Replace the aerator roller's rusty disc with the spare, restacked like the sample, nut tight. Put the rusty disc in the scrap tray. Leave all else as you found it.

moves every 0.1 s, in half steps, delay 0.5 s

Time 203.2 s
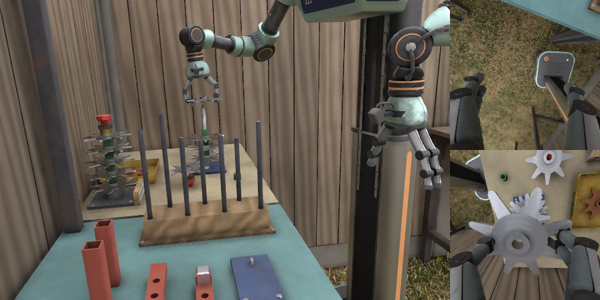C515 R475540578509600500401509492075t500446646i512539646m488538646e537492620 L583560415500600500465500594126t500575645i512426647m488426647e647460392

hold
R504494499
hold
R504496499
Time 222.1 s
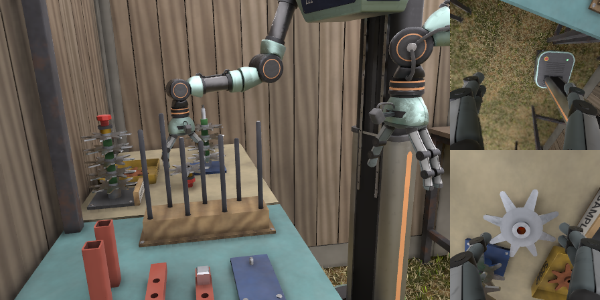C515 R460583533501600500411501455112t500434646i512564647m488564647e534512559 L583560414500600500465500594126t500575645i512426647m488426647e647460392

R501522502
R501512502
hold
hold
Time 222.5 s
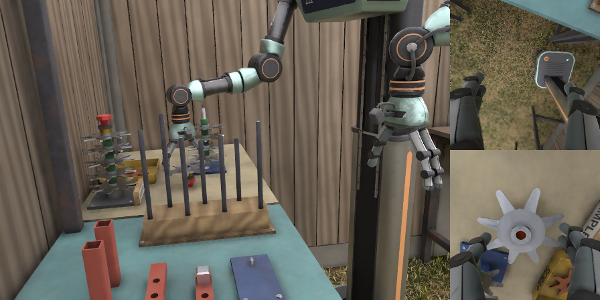C515 R460589533501600500411501455112t500434646i512564647m488564647e533512559 L583560414500600500465500594126t500575645i512426647m488426647e647460392

hold
R503498500t500509500i500493500m500493500
R506498501t500513500i500489500m500489500
Rm500489500
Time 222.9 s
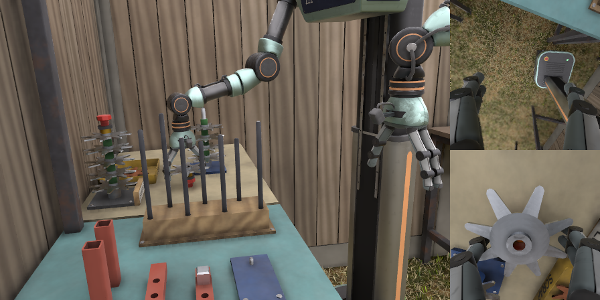C515 R460595532501600500411501455112t500434646i512564647m488564647e531511558 L583560414500600500465500594126t500575645i512426647m488426647e647460392

Rt500507500i500489500m500489500
Rt500504500i500489500m500489500
Rt500504500i500489500m500489500
Rt500506500i500501500m500489500
Rt500498500i500500499m500500499
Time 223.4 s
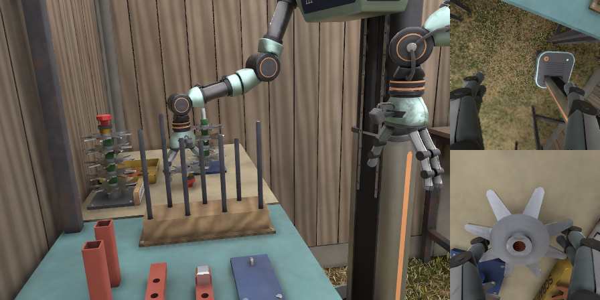C515 R461594532501600500411501455101t500441646i512558647m488559647e532511558 L583560414500600500465500594126t500575645i512426647m488426647e647460392

Rt500505501i500495500m500498500
Rt500512501i500487500m500494500
Rt500514500m500492500
Rt500518499i500485499m500486499
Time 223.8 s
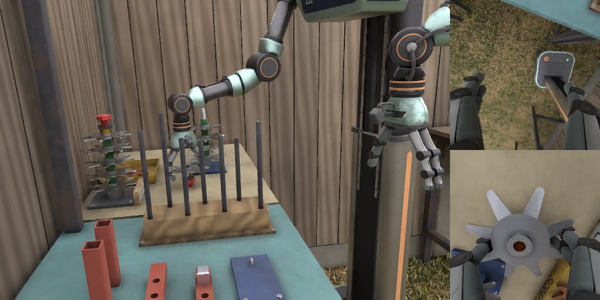C515 R461594532501600500411500455082t500448646i512547647m488547647e532511558 L583560414500600500465500594126t500575645i512426647m488426647e647460392

hold
Rt500515499i500486499
hold
hold
hold
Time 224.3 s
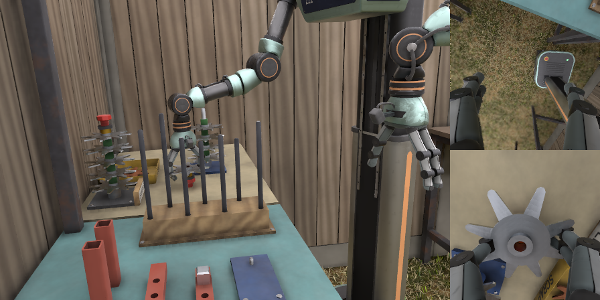C515 R461594532501600500411501455078t500450646i512545647m488545646e532511558 L583560414500600500465500594126t500575645i512426647m488426647e647460392

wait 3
R501490502
R501480502
R502462503498500501500
R504446505497500502500
R509426509496500505500
R511410515495500506500
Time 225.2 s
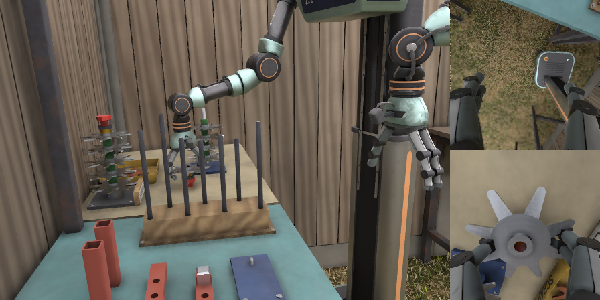C515 R461595532501600500411501455075t500451645i512543646m488543646e532511558 L583560414500600500465500594126t500575645i512426647m488426647e647460392

R514400522493500508500
R514394529492500506500
R514394537494500505500
R512398543495500504500
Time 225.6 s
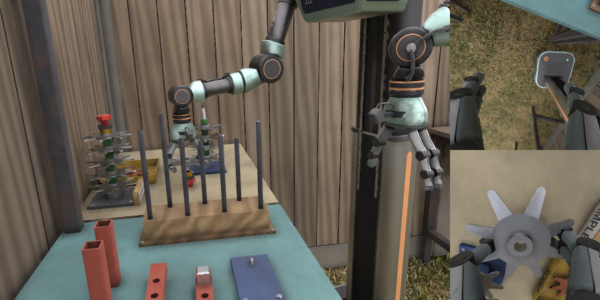C515 R461586532499600498411499455075t500451645i512543646m488543646e535512560 L583560414500600500465500594126t500575645i512426647m488426647e647460392

R514404554
R517414564
R519426577502500496500
R521440586507500492500
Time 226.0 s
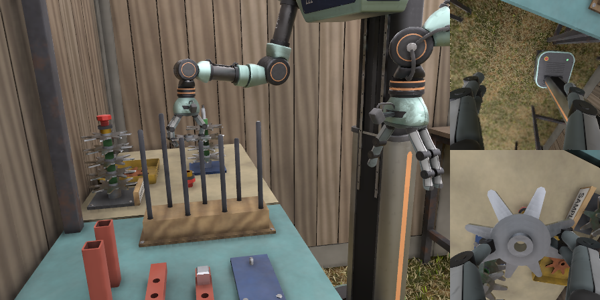C515 R464565537494600493411492455075t500451645i512543646m488543646e541515567 L583560414500600500465500594126t500575645i512426647m488426647e647460392

R522458595509500491500
R523478597509500491500
R525496588507500492500
R520506572505500494500
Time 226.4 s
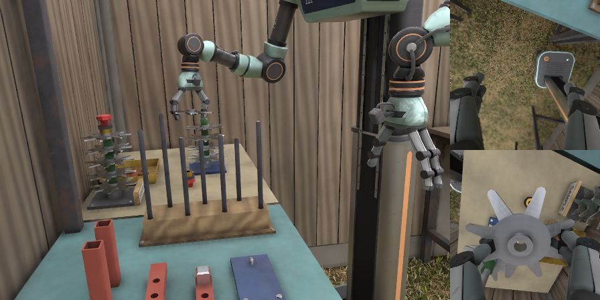C515 R467546549493599492411490455075t500451645i512543646m488543646e540513583 L583560414500600501465500594126t500575645i512426647m488426647e647460392

R516508553
R510508535
R506502515
hold
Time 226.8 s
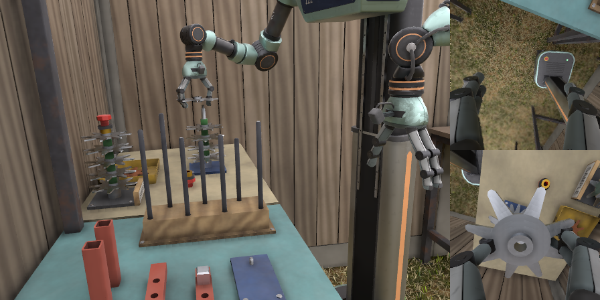C515 R472540568498600498411498455075t500451645i512543646m488543646e538501608 L583560414500600500465500594126t500575645i512426647m488426647e647460392

hold
hold
hold
hold
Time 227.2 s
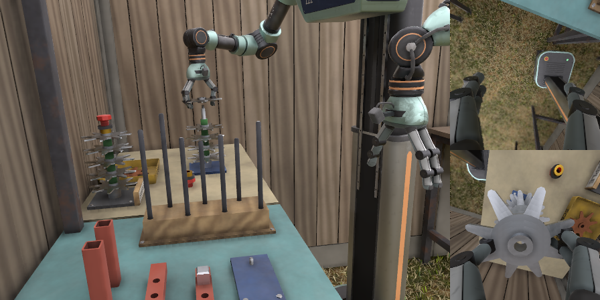C515 R474542578501600500411500455075t500451645i512543646m488543646e539490623 L583560415500600500465500594126t500575645i512426647m488426647e647460392

R503496500
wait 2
R504502499
R506508501503500500500
R506514501
R503514500
R503508500
hold
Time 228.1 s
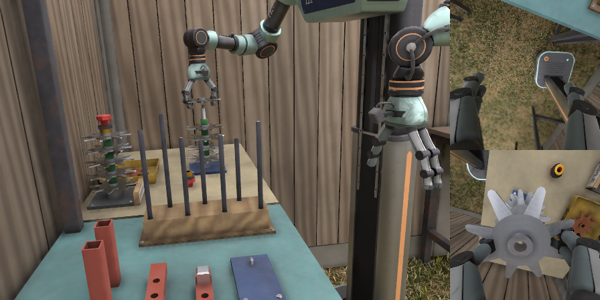C515 R474542578500600500411500455075t500451645i512543646m488543646e539489624 L583560414500600500465500594126t500575645i512426647m488426647e647460392

hold
hold
R503514500
R503534500
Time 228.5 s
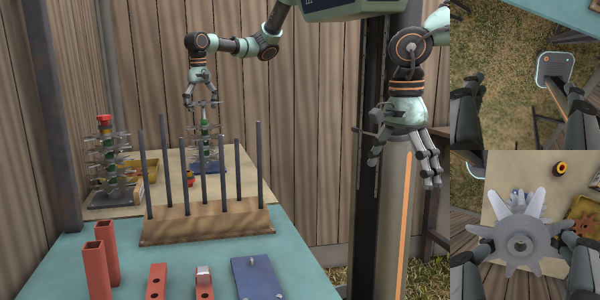C515 R475545578500600501411501455075t500451645i512543646m488543646e541492621 L583560414500600500465500594126t500575645i512426647m488426647e647460392

R503542500
R503540500
R503532500
R503524500
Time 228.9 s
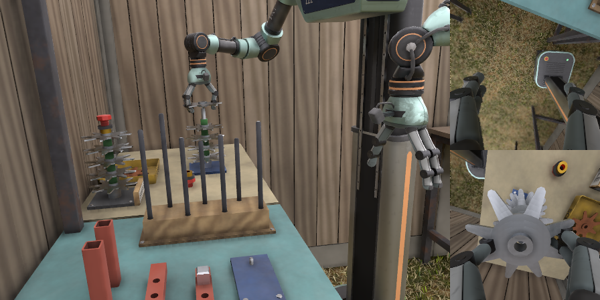C515 R475546578500600501411501455075t500451645i512543646m488543646e541492621 L583560414500600500465500594126t500575645i512426647m488426647e647460392

hold
R503500500
hold
hold
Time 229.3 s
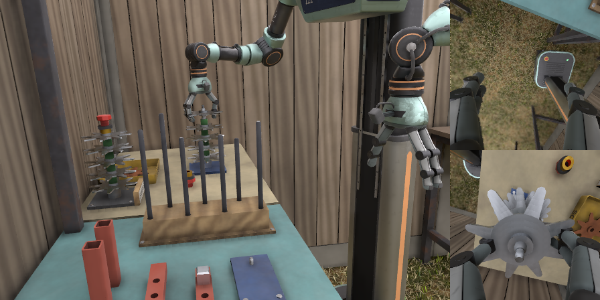C515 R475555578501600501411501455075t500451645i512543646m488543646e544497617 L583560414500600500465500594126t500575645i512426647m488426647e647460392

R501498502t500507500i500494500m500494500
Rt500499500i500500501m500500501
Rt500499500i500501500m500501500
Rt500498500i500502500m500502500
Rt500498500i500503500m500503500
Rt500493500i500510500m500510500
Rt500485500i500520500m500519500
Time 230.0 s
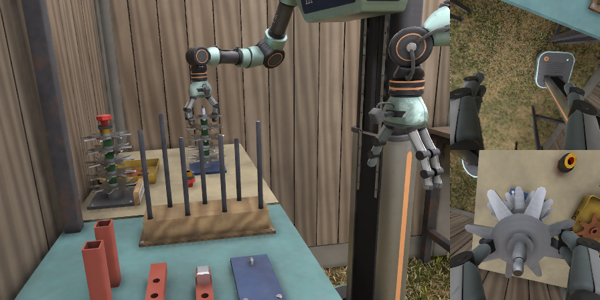C515 R475558578500600501411501455077t500450645i512544646m488544646e545499615 L583560414500600500465500594126t500575645i512426647m488426647e647460392

Rt500483500i500522499m500522499
Rt500489500i500514500m500514500
Rt500498500i500503500m500503500
R503490500i500497500
R503478500t500503500m500496500
R503464500t500502500i500498500m500498500
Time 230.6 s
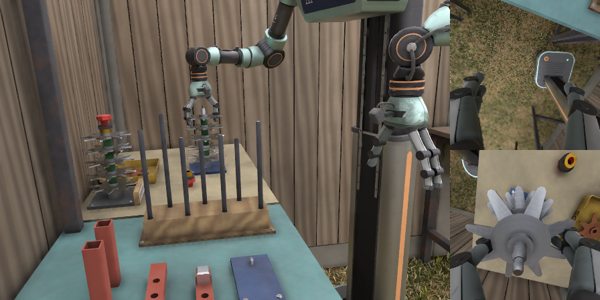C515 R475558578500600501411501455096t500442645i512554647m488555646e545499615 L583560414500600500465500594126t500575645i512426647m488426647e647460392

R501456502
R501458502
R501464502
R501478502
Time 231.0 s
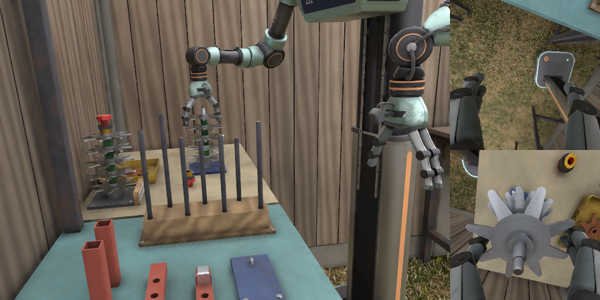C515 R475558578500600501411501455118t500432645i512567646m488568646e545499615 L583560414500600500465500594126t500575645i512426647m488426647e647460392

hold
hold
R504494485t500503500i500495500m500495500
R506490464498500501500t500511500i500487500m500487500
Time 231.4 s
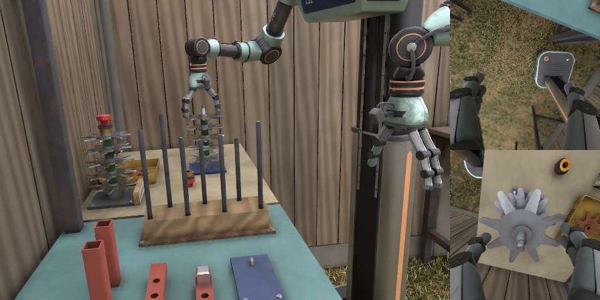C515 R475549578500600501411501455113t500434645i512565646m488565646e542495619 L583560414500600500465500594126t500575645i512426647m488426647e647460392

R508488440496502498500
R508490420495500496500t500509500i500487500m500487500
R505502408492500496500t500506500i500487500m500487500
R499518404489500495500t500505500i500487500m500487500
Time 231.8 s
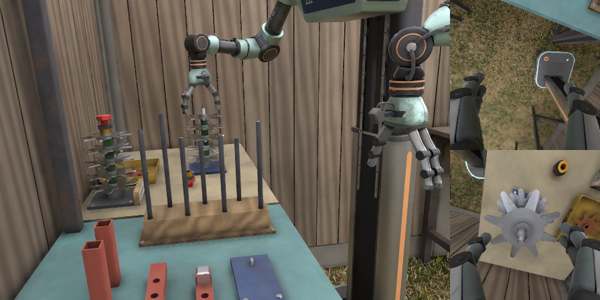C515 R475547578500600501411501455113t500434645i512565646m488565646e541493621 L583560414500600500465500594126t500575645i512426647m488426647e647460392

R492540411489500495500t500506500i500488500m500487500
R484558427493500498500t500508500i500488500m500488500
R478574442t500509500i500495500m500495500
R471584454501500502500t500509500i500495500m500495500
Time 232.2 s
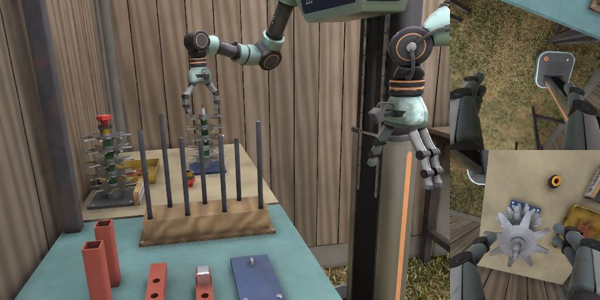C515 R476545567502600498411501455090t500445646i512552646m488552646e541503608 L583560415500600500465500594126t500575645i512426647m488426647e647460392

R469590461508500504500t500509500i500497500m500497500
R468586466510500507500t500503500i500499500m500499500
R469578468510500507500t500504500i500495500m500495500
R474566472508500507500t500503500i500499500m500499500
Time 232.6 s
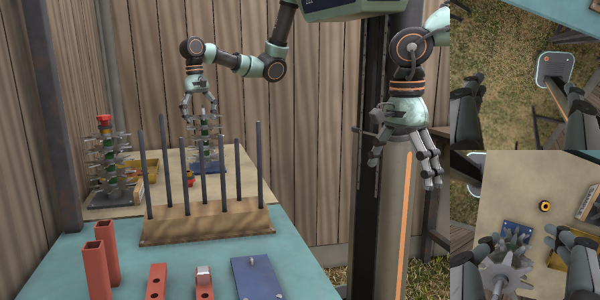C515 R474553548505600492411501455069t500451646i512538646m488537646e542513584 L583560414500600500465500594126t500575645i512426647m488426647e647460392

R482550479t500505500i500499500
R488534487t500501500i500499500m500499500
R494516495501500502500t500506499i500495499m500495499
Rt500503500i500501500m500501500
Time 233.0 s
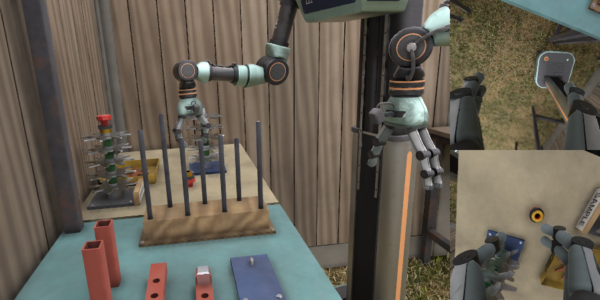C515 R467571539503600496411501455055t500461646i512533646m488533646e540514568 L583560414500600500465500594126t500575645i512426647m488426647e647460392

Rt500502500i500501500m500501500
hold
hold
hold
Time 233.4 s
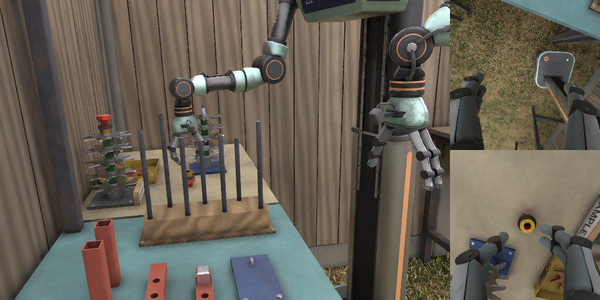C515 R463583533501600500411501455050t500464646i512532646m488532646e536513560 L583560414500600501465499594126t500575645i512426647m488426647e647460392

hold
hold
R500500503
hold
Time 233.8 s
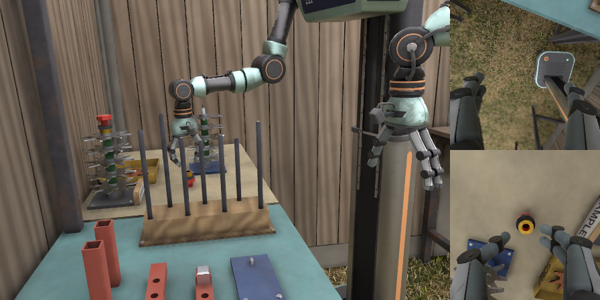C515 R463584533500600500411500455047t500467646i512531646m488531646e536513560 L583560414500600500465500594126t500575645i512426647m488426647e647460392

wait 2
R501510502
R501524502
R500534500
R500534500
R503528500
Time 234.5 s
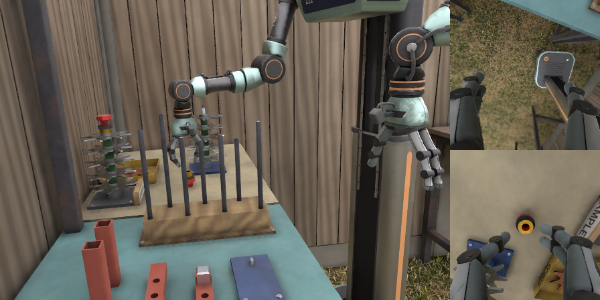C515 R462584533500600500411500455047t500467646i512531646m488531646e536513560 L583560414500600500465500594126t500575645i512426647m488426647e647460392

R503518500
R501508502
R501502502
hold
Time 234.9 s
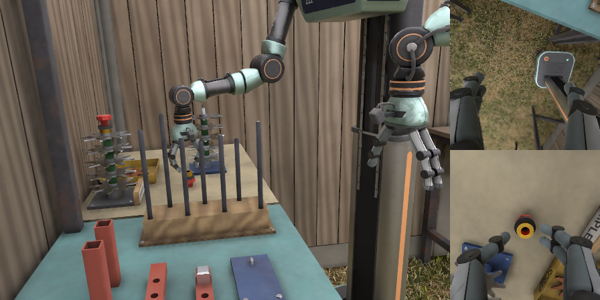C515 R462588533500600500411501455047t500467646i512531646m488531646e535513559 L583560414500600500465500594126t500575645i512426647m488426647e647460392

hold
Rt500508500i500492500m500492500
Rt500512500i500489500m500488500
Rt500512500i500488500
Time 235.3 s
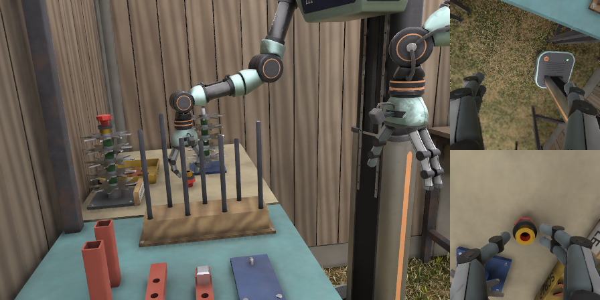C515 R462593533501600500411501455047t500467646i512531646m488531646e534512559 L583560414500600500465500594126t500575645i512426647m488426647e647460392

Rt500512500i500488500m500488500
Rt500503499i500499500m500499500
Rt500505498i500497499m500497499
Rt500509496i500494497m500495497
Rt500510496i500492497m500493497
Rt500511497i500491498m500492498
